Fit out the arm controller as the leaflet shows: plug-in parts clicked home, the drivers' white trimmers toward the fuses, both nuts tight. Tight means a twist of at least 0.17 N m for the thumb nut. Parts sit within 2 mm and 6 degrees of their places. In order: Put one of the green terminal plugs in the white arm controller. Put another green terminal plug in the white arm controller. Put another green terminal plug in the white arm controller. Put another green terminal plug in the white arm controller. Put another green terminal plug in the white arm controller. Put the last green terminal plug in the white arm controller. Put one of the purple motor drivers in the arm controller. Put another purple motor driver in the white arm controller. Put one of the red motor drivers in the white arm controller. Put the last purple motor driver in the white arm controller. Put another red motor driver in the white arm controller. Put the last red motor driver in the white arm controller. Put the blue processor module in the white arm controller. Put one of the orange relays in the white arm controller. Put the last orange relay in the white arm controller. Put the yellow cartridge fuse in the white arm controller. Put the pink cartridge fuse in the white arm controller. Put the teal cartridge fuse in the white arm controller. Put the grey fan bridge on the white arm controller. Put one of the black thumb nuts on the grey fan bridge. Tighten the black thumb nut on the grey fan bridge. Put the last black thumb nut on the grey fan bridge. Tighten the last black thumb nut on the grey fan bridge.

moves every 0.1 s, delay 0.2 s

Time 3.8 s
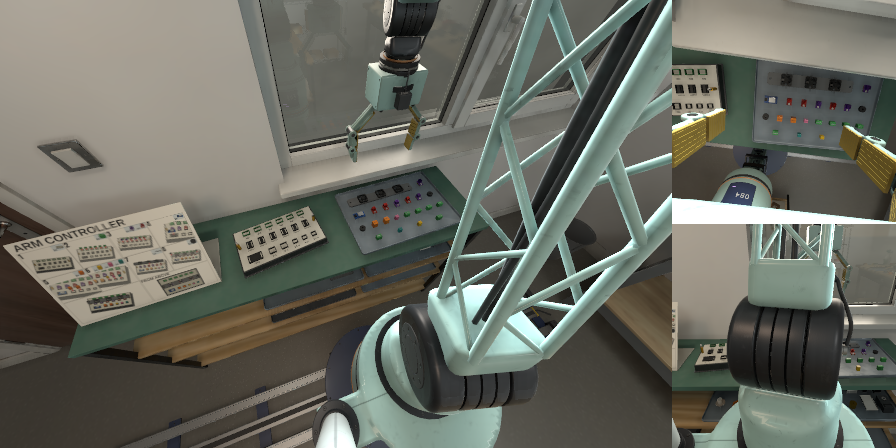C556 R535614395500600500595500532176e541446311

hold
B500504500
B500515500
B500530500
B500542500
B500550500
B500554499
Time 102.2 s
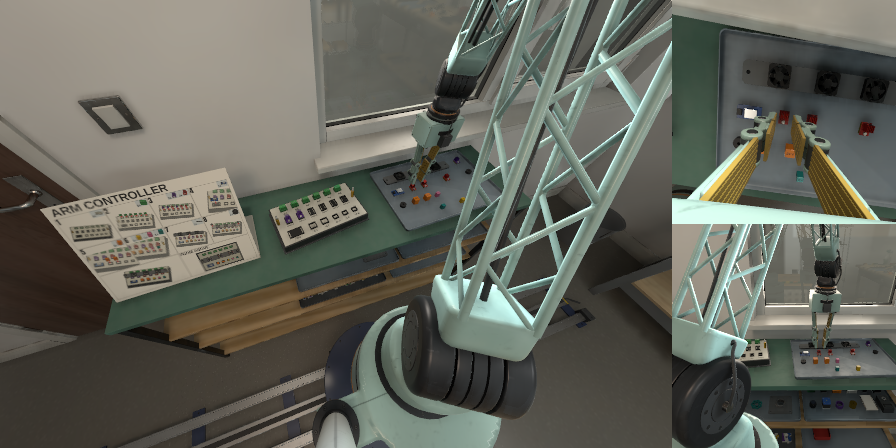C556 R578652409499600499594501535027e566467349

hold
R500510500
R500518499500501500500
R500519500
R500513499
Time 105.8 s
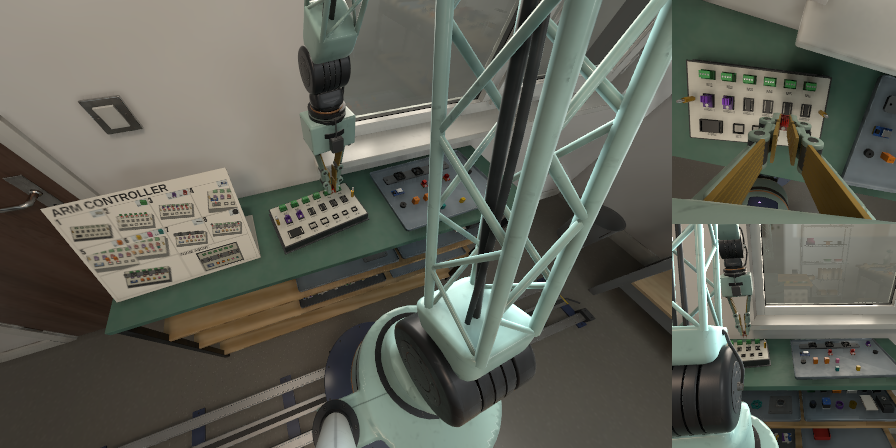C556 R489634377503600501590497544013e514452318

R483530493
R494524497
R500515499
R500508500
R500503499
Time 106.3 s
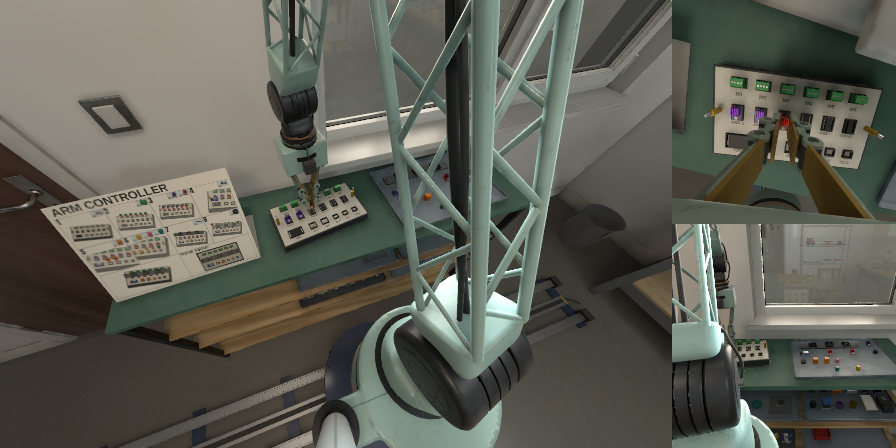C556 R477648372501600500589499545013e504458326

hold
hold
hold
hold
R501501501499500501500
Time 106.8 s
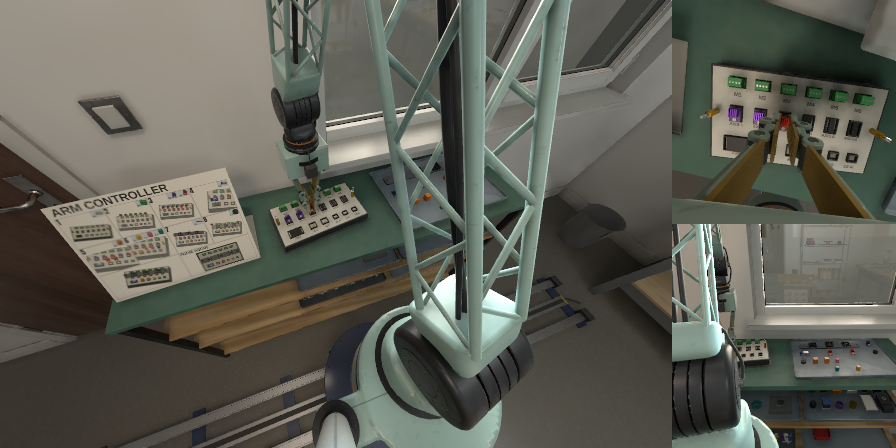C556 R477649372500600500589500545013e504459327

R501502501
R500504500500500501500
R500505500
R500506500
hold
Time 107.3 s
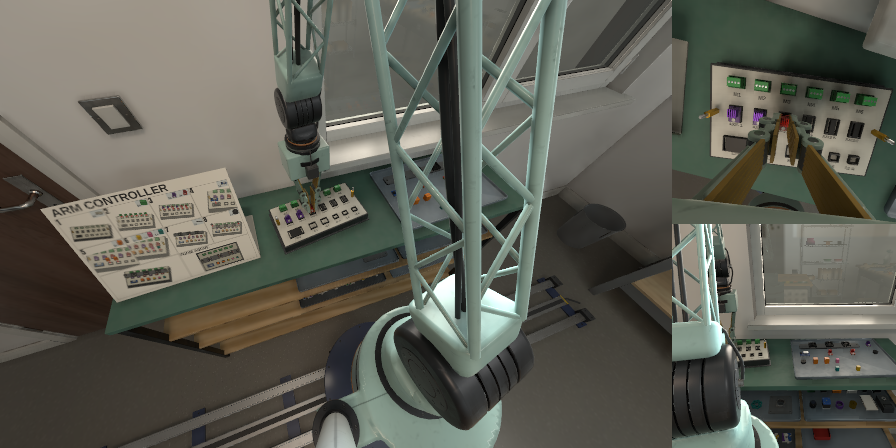C556 R477651372499600500589501545013e504460329

hold
hold
R500503500
R500505500
R500506500
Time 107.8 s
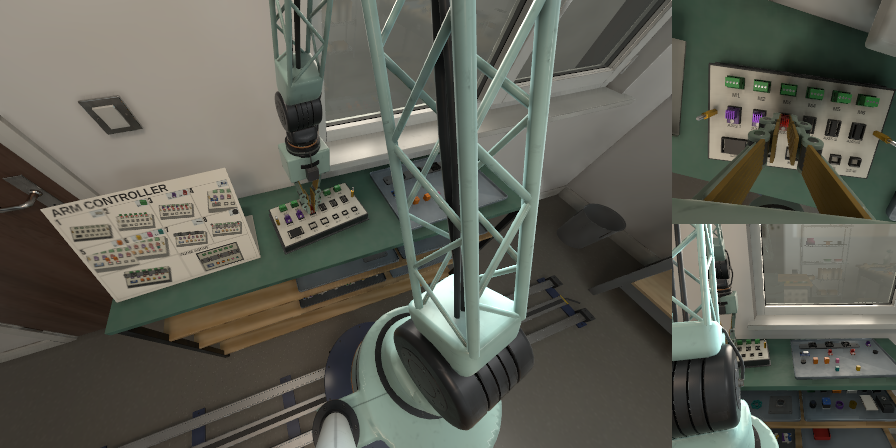C556 R477652372499600500589501545013e503460330

R500508500
hold
hold
R500503500
R500498500
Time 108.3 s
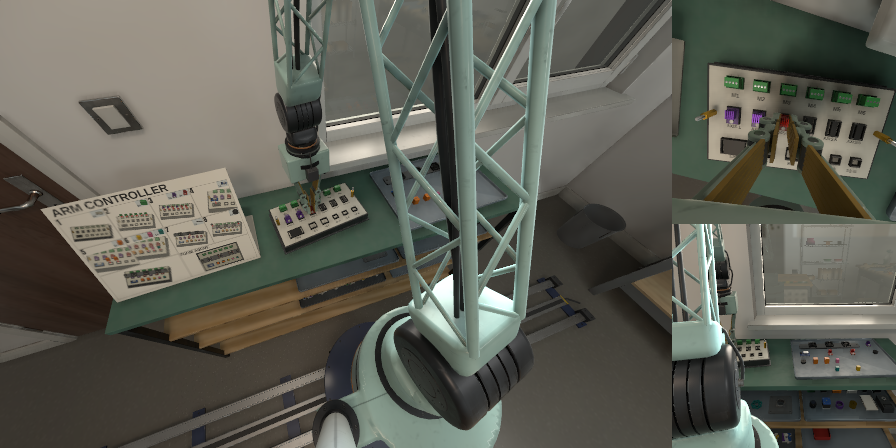C556 R477652372499600500589501545013e503461330

hold
R500497500
hold
hold
R500500500
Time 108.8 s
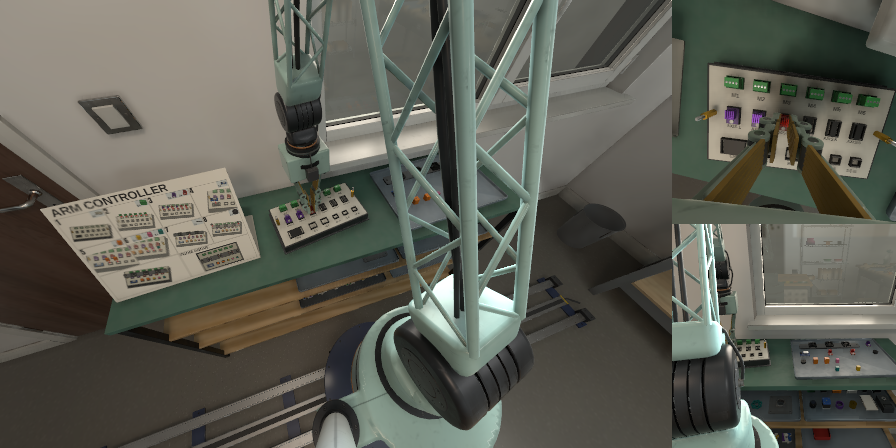C556 R477652372499600500589501545013e503460329

hold
hold
hold
R500500500500500500510
R500500500500500500508
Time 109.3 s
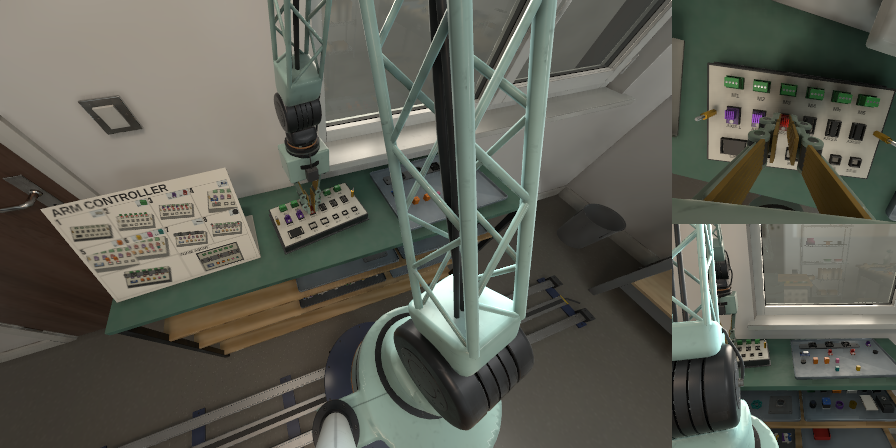C556 R477652372499600500589501545013e503460330

hold
hold
hold
hold
R501485500
R503470502500500500505
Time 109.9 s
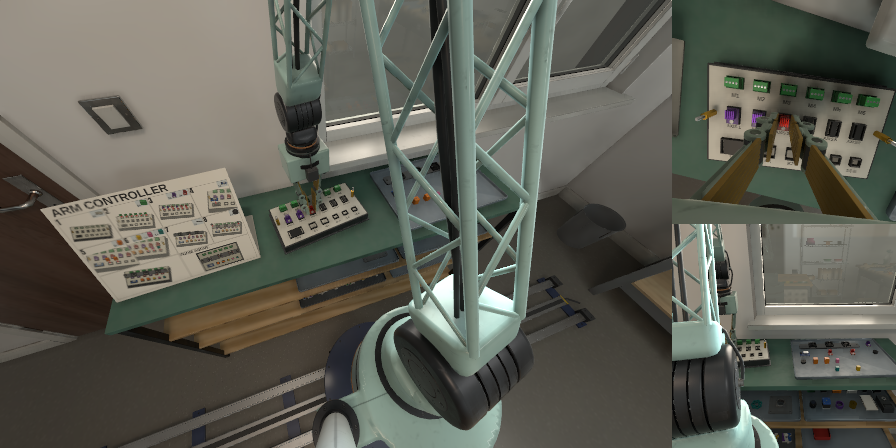C556 R477652372499600500589501545021e503460330

R516460507
R530463516
R544472522499501500500
R551485526
R555494529500501499500
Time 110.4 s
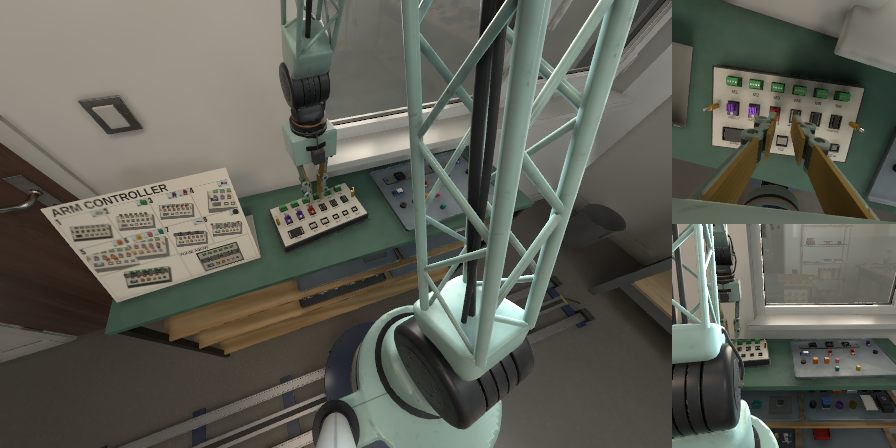C556 R486635377498600500589501545026e517452319

R557498528500501498500
R557500528
R557501529501502497500
R557500528
R558501528
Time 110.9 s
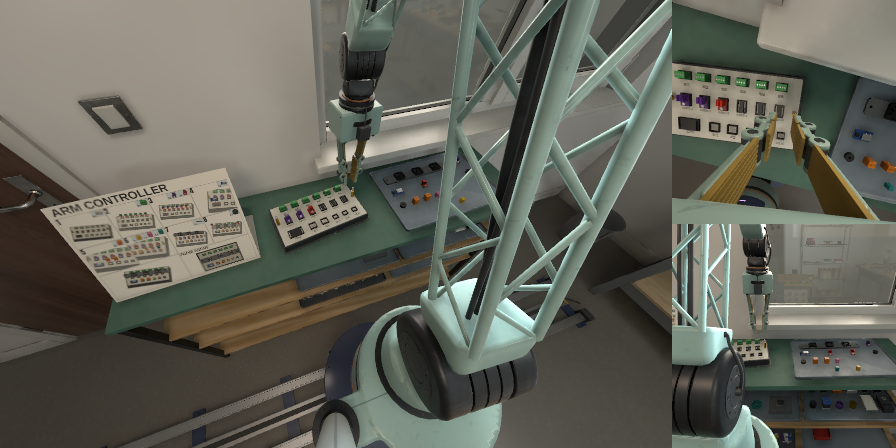C556 R516633392497600499590504543026e534453326

R558501529501501497500
R558501528501502497500
R558501528
R557501527501501497500
R557501529501502497500
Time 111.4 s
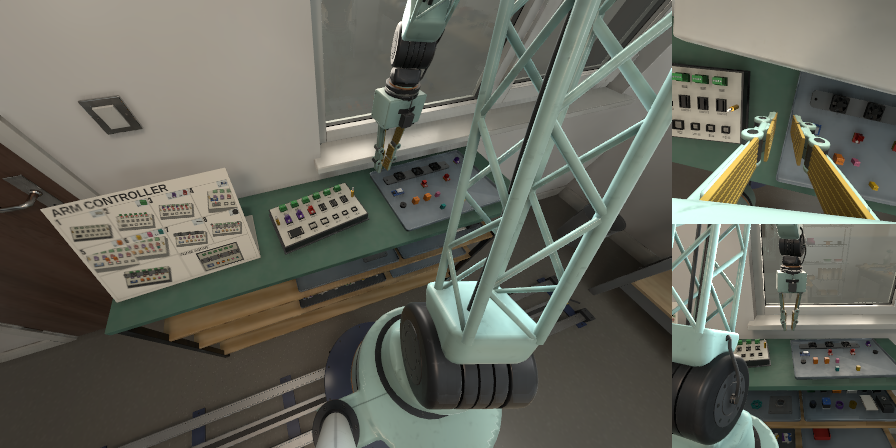C556 R547632407497600499591504541026e550457335

R558501529
R558502529
R557502528501501497500
R557501529
R557501529502502497500
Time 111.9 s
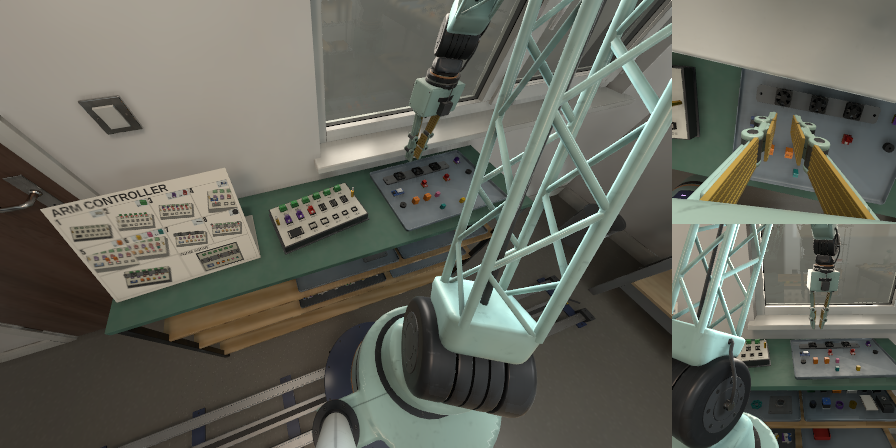C556 R578633422497600499592504539026e565464344

R557501529
R557502528501501497500
R558503528501501497500
R557505528
R556511528502501498500
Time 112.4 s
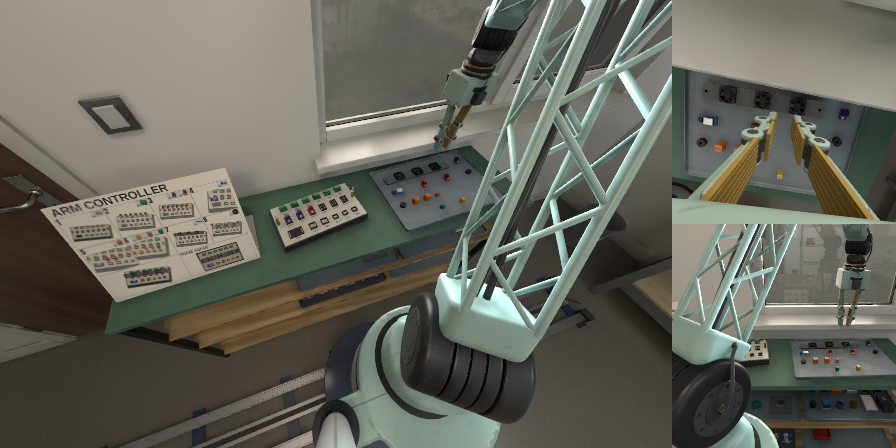C556 R608633438498600498593503537026e582474354

R552520527501502498500
R540530520
R525536512
R512533505
R504525502
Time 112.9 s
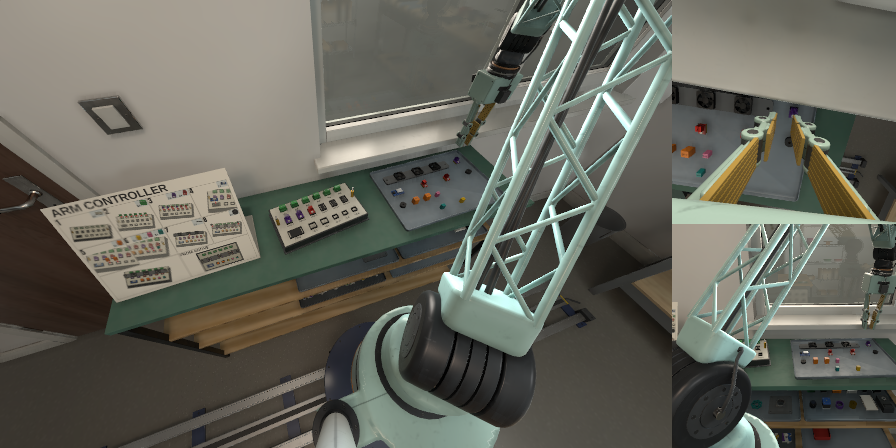C556 R634642450497600498594503535026e597491366

R500515500
R500508500502500498500
hold
hold
hold
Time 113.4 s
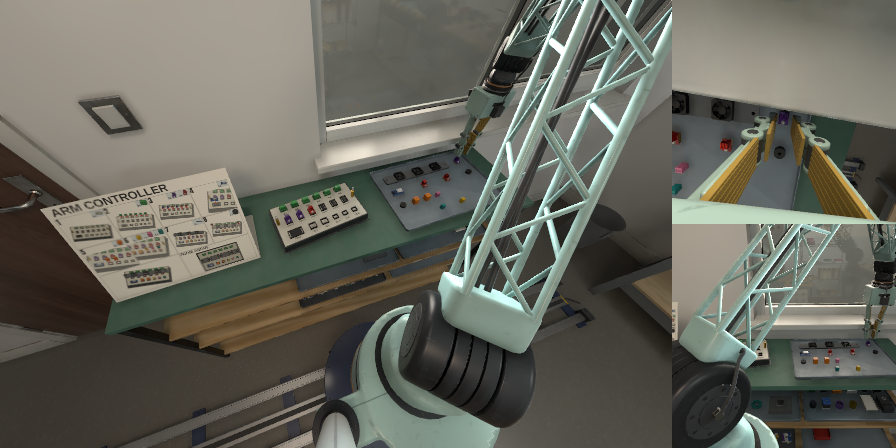C556 R636652451500600500594501535026e598493368

R500509500
R499518499
R499520499
R500514499
R500509500
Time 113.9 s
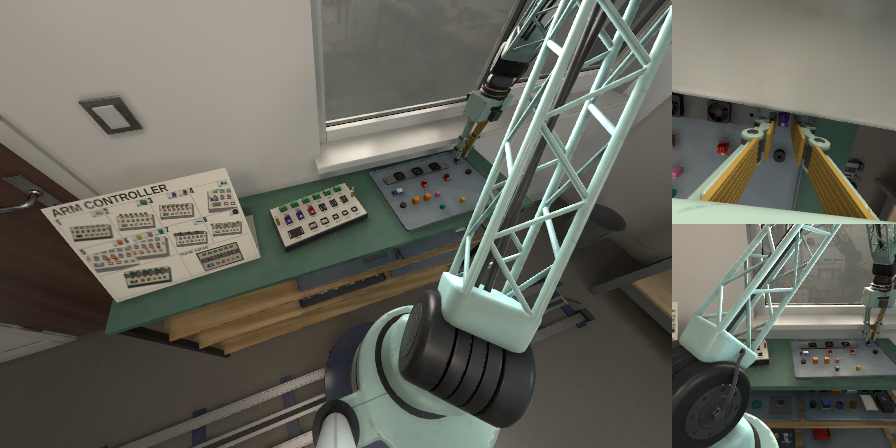C556 R635657451500600500594500535026e598496370

R500506500500501500481
hold
hold
hold
hold
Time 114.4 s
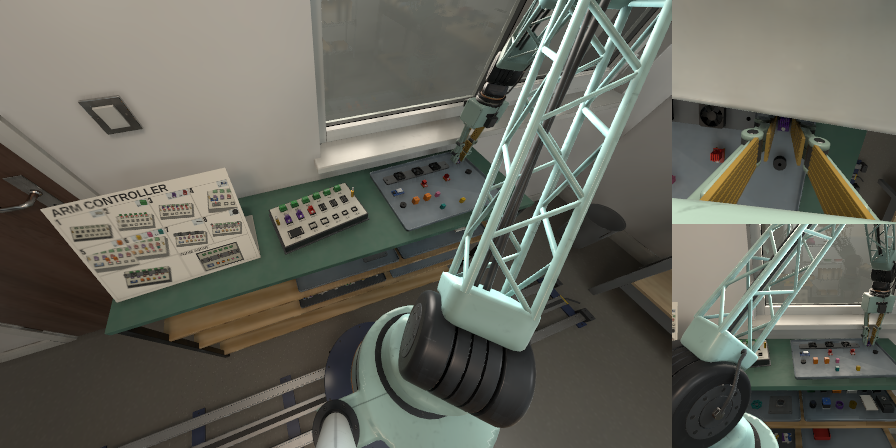C556 R636661451500600500594500534018e599497371

hold
hold
hold
R500486500
R499470499
R492453496500499500500
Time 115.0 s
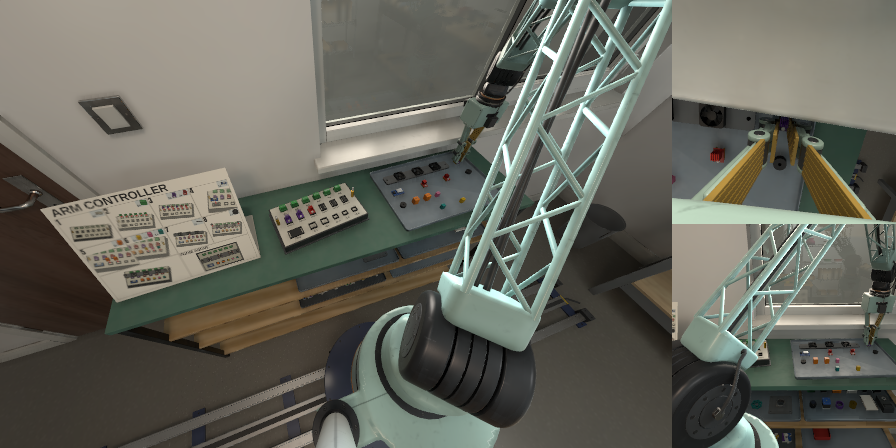C556 R635659451500600500594500534013e598496370

R483449493
R468453485
R456465478
R446481473498499501500
R443491472498498501500
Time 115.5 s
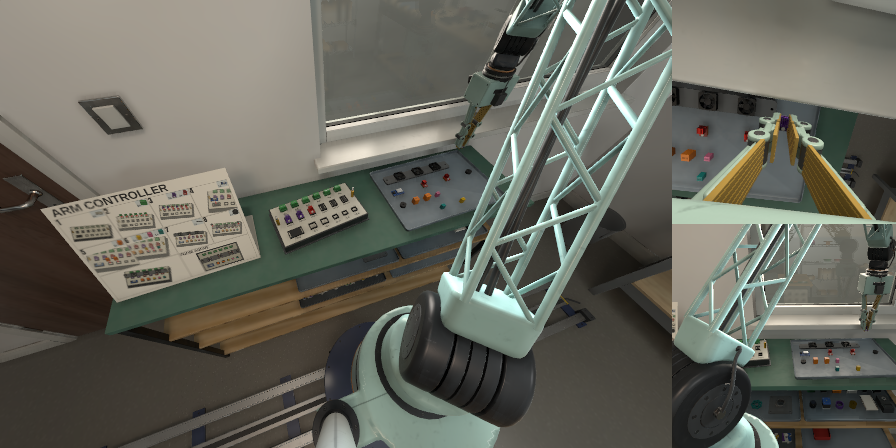C556 R623635445501600502594498535013e587478357

R441498471
R441499470498499502500
R441500470498498502500
R441500471
R440501471498499502500
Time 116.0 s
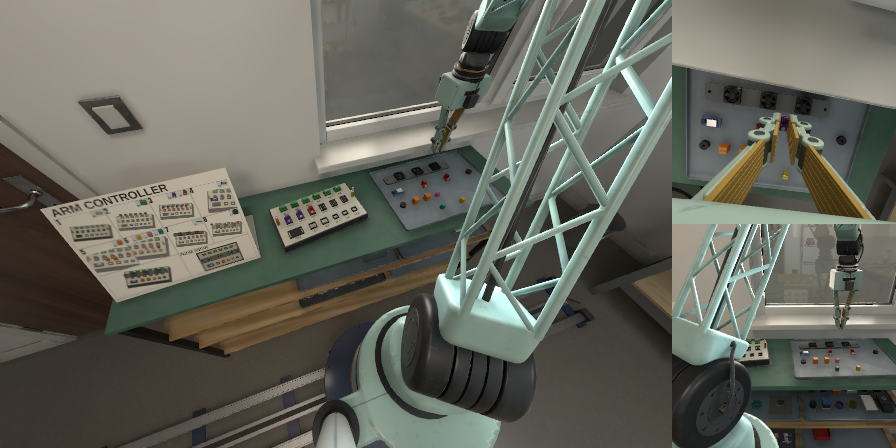C556 R591633429502600502593497538013e569465346

R440501471498499502500
R441500471499498503500
R441500471
R441500471498499503500
R440501471498499502500
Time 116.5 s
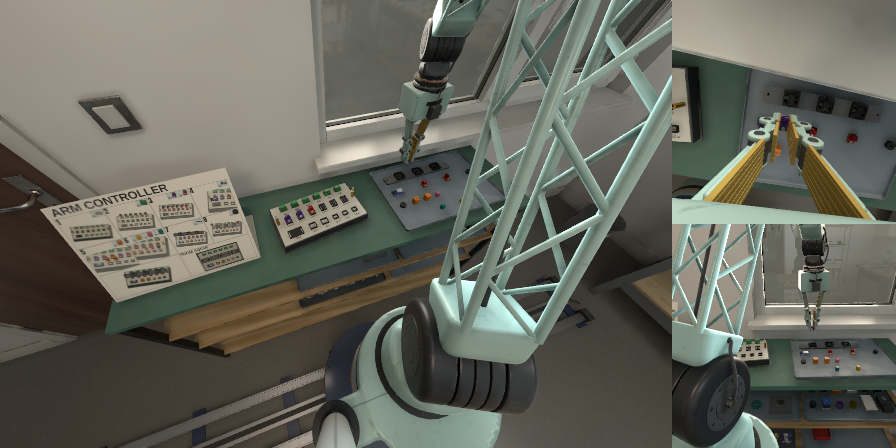C556 R559632413502600502592497540013e552458336

R440501470498498502500
R440501470
R441501471
R441500471499499503500
R441501470499498503500
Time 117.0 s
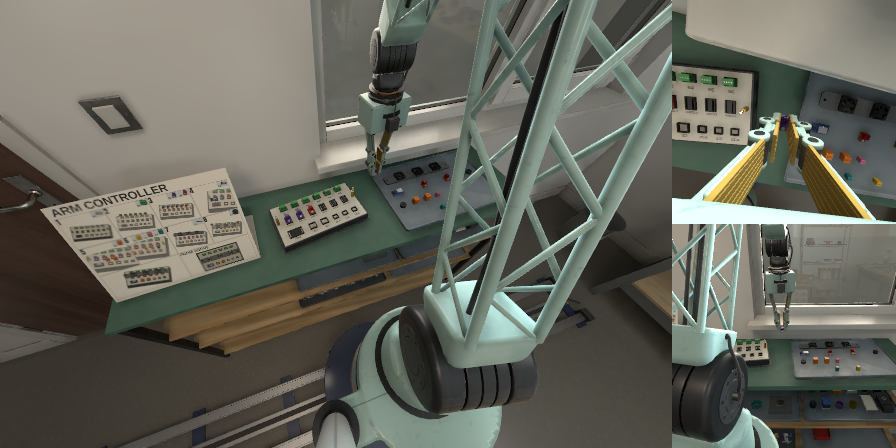C556 R527633397503600501591497542013e535453327

R441502470498498503500
R441506471
R443513473498499503500
R455523478
R468530484498499503500
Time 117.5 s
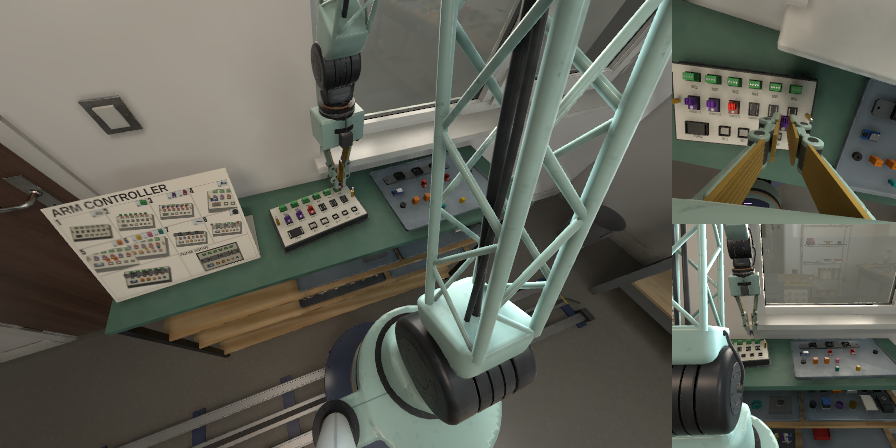C556 R496635382503600501590497544013e518452321

R484530492
R494525497
R500516500
R501508500
hold
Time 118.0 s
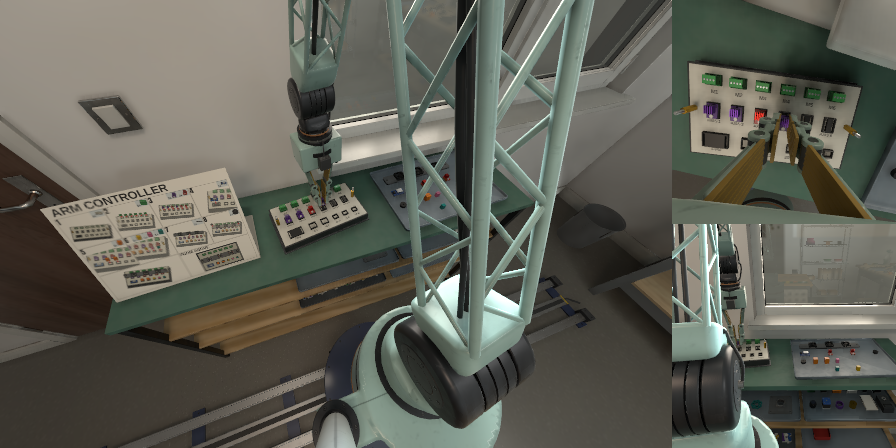C556 R487649377501600499589500545013e510459330

hold
hold
R499502500
R499504500499500501500
R500506500
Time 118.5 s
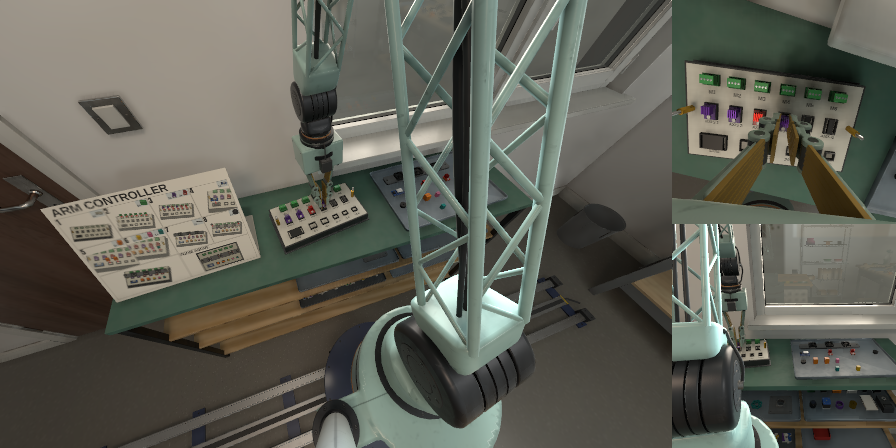C556 R487649377500600500589500545013e509459331

R501506500
R500504500
hold
hold
R500502500
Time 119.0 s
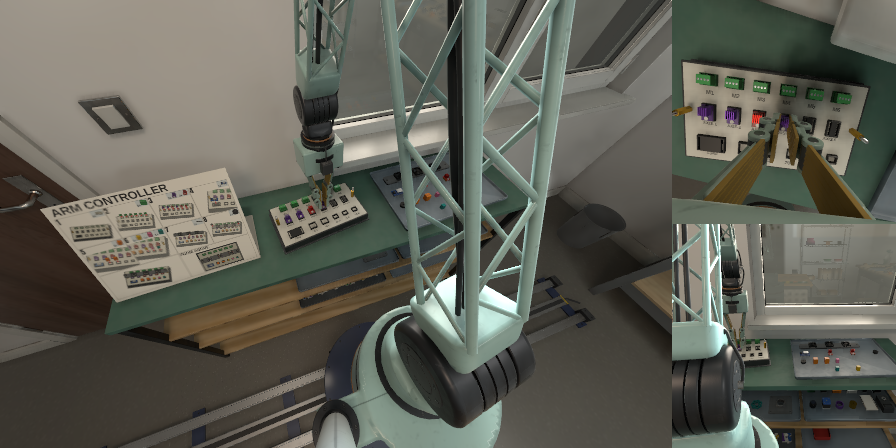C556 R487652377500600499589501545013e509460333

R500505500
R500506500
R500508500
R500508500
hold
hold
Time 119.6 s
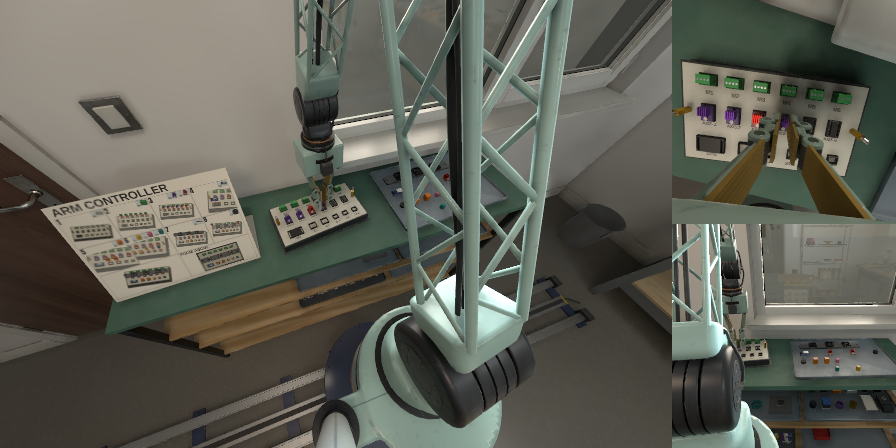C556 R487652377499600499589501545013e509461333

R500503500
R500498500
R500497500
hold
hold
R500500500500500500500
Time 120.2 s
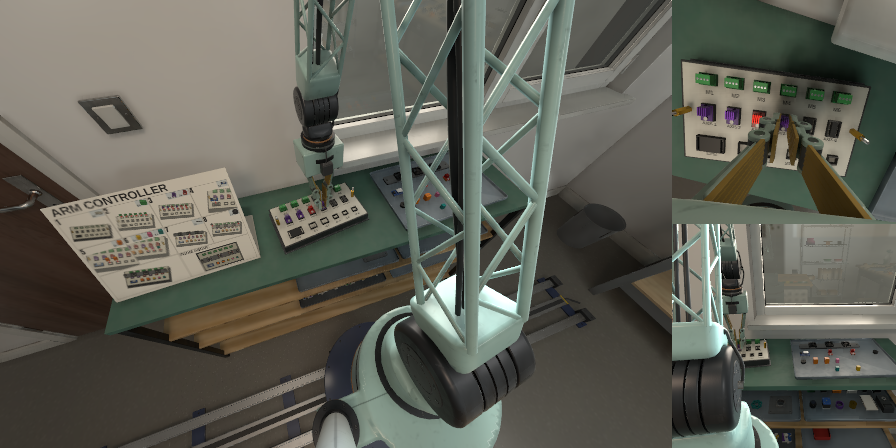C556 R487652377499600499589501545013e509461333

hold
hold
hold
R500500500500500500510
R500500500500500500508
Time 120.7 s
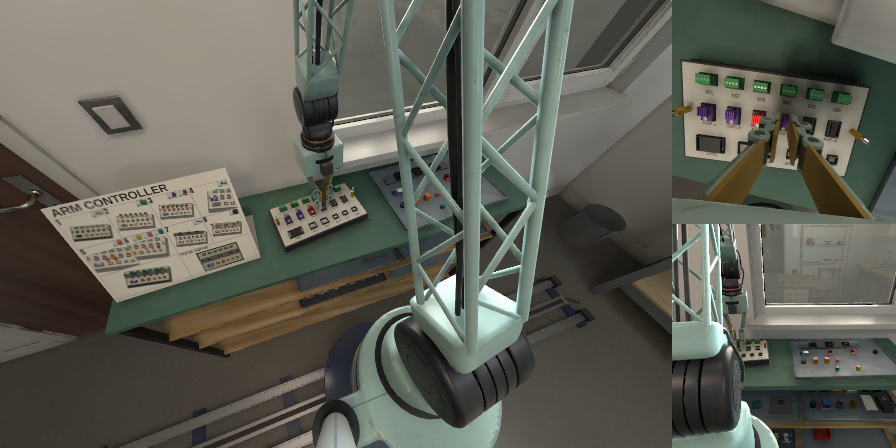C556 R487652377499600499589501545013e509461333

hold
hold
hold
hold
R500485500
R503470501500500500505
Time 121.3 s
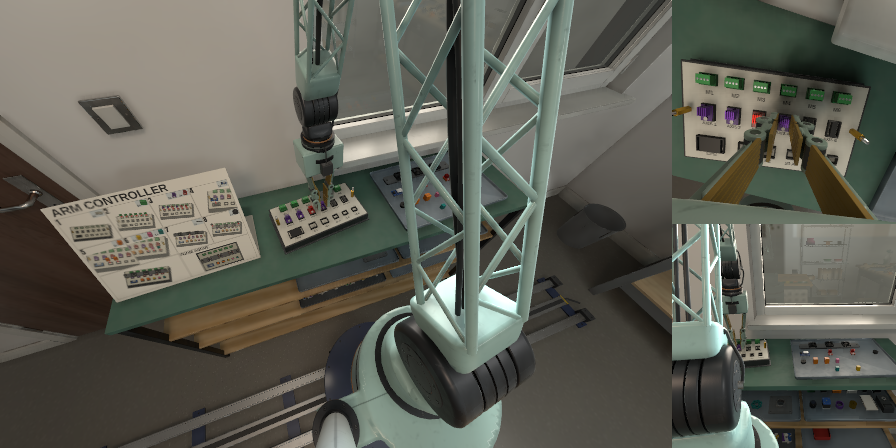C556 R487652377499600499589501545021e509461333

R517460506500501500500
R532462513
R547472517499501500500
R555485518499502499500
R560495521
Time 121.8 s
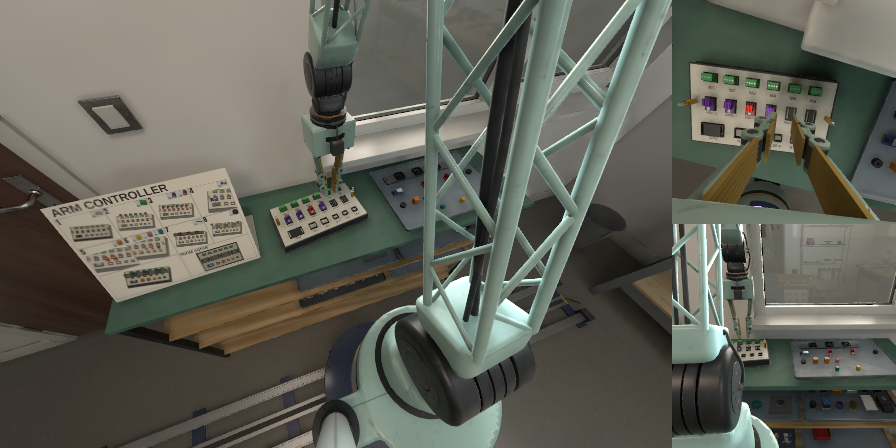C556 R499634382498600500590502544026e523452321

R561498521500502498500
R562500522
R562501521501502497500
R561501521501502497500
R561501521501502497500
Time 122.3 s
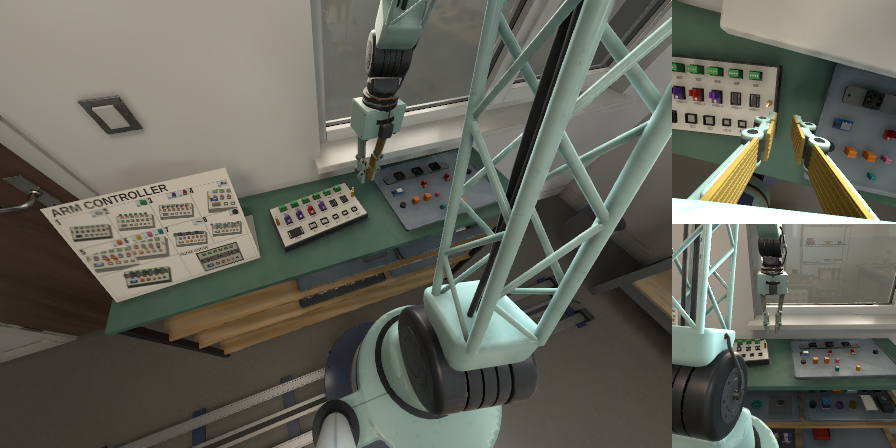C556 R532633393497600499591503541026e540452326

R561501521501502496500
R562501520501502496500
R561502522501502497500
R561504521501502497500
R559511519500502497500
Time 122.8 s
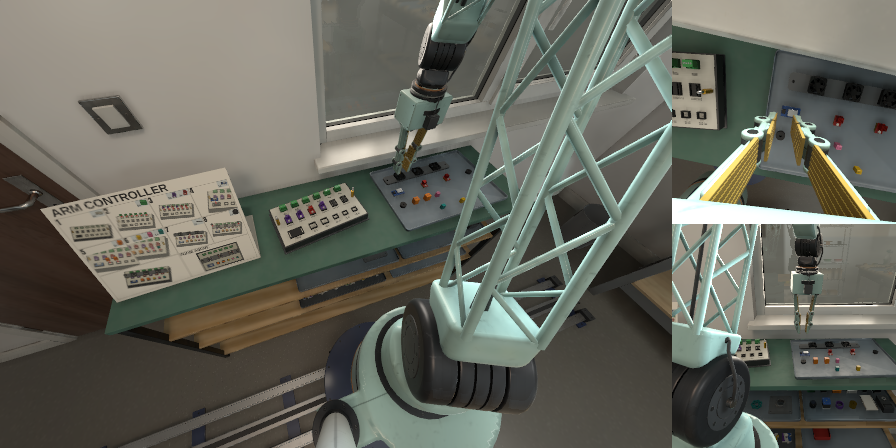C556 R565633405497600499592503538026e557456333

R556519519501502496500
R543530515
R527535509501501497500
R514533504
R505525501
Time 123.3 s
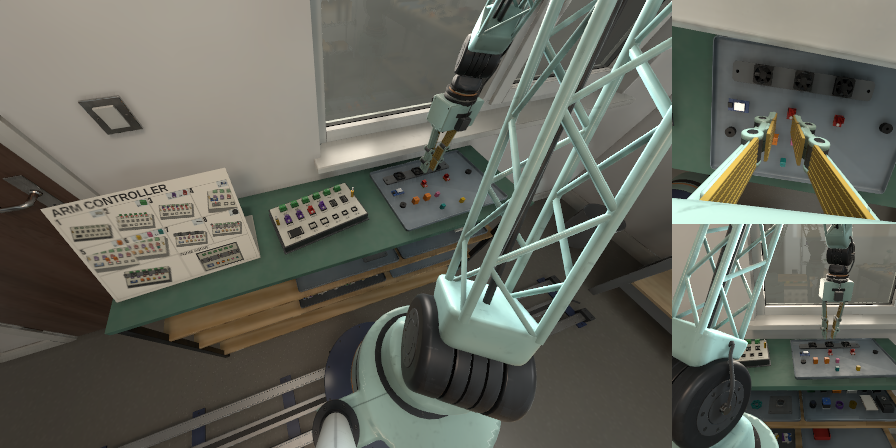C556 R589644413498600499593503535026e572466346

R500515500
R499508500
hold
R500501500501500499500
hold
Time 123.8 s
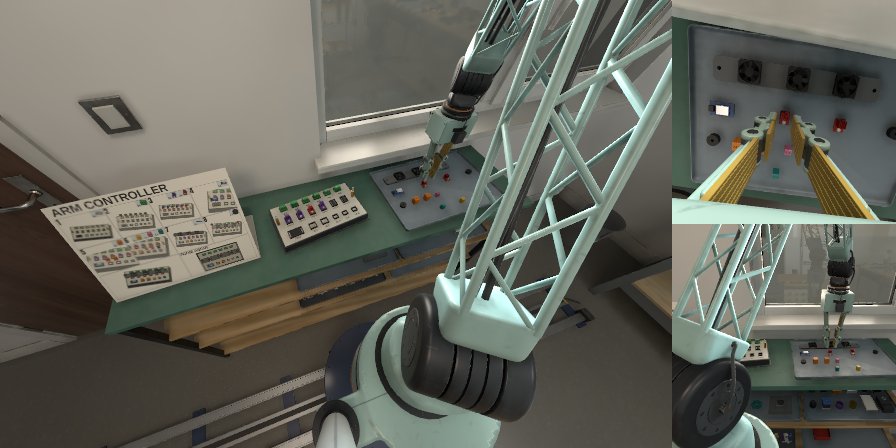C556 R590652414500600499594501535026e573470351

hold
R501509500
R501518500
R501520501
R500514500
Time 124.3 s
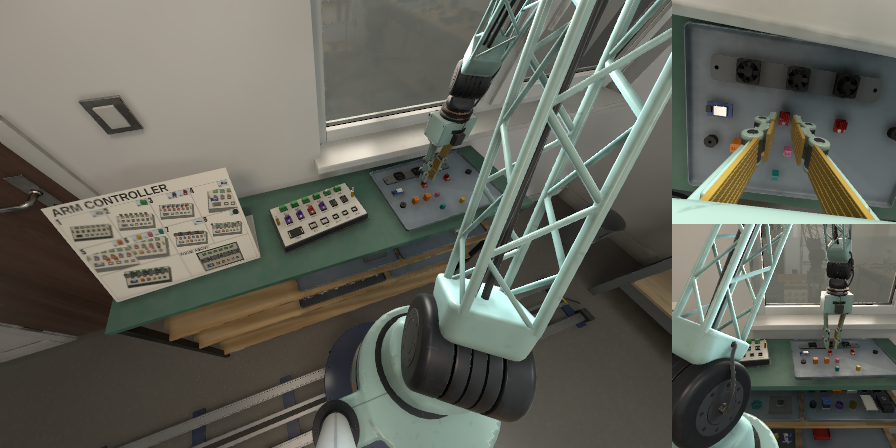C556 R591656414500600500594500535026e573472353

R500509499
R500506500500500500481
hold
hold
hold
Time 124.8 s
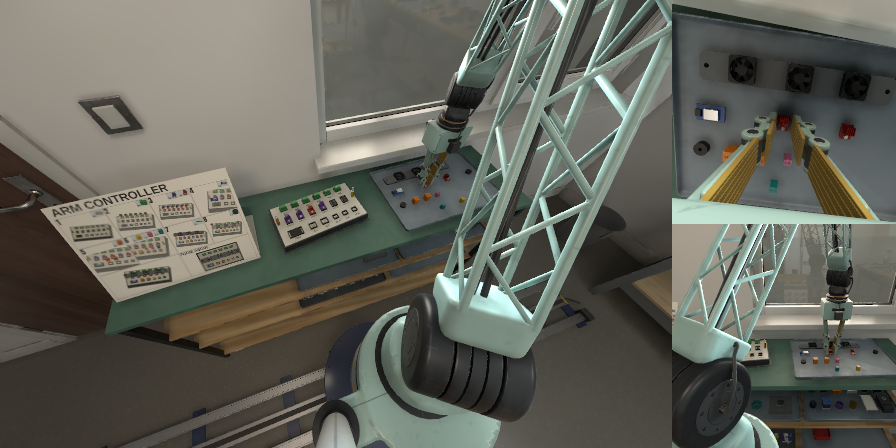C556 R591661414500600500594500535016e574475357

hold
hold
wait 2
R500487500
R499472500
R494457497
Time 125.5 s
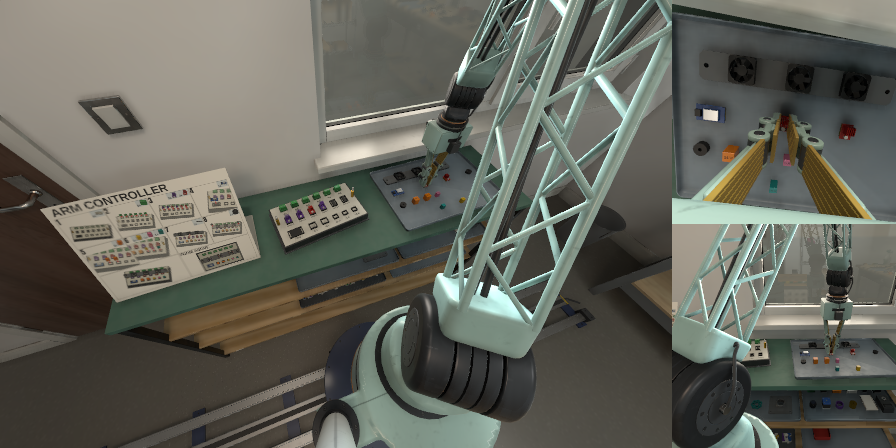C556 R591660414500600500594500535013e574473355

R486452496
R472455491499499500500
R459464487499498500500
R449478483
R444488481499498501500
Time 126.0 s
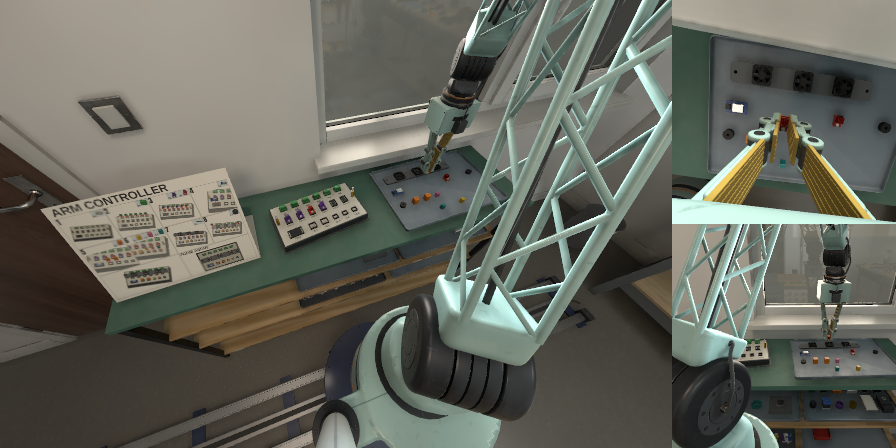C556 R582638411501600501593499536013e563459337

R441496480498497502500
R441499479
R441501480499498503500
R441501480499498503500
R442500480499498503500
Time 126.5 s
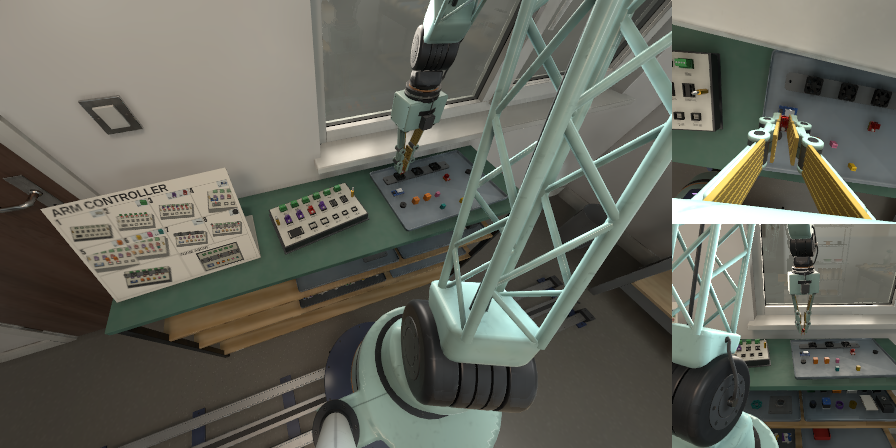C556 R551633400503600501592497539013e546453328

R441501481499498503500
R441501480499498503500
R441503480499498503500
R442508480498498503500
R445515482498498503500
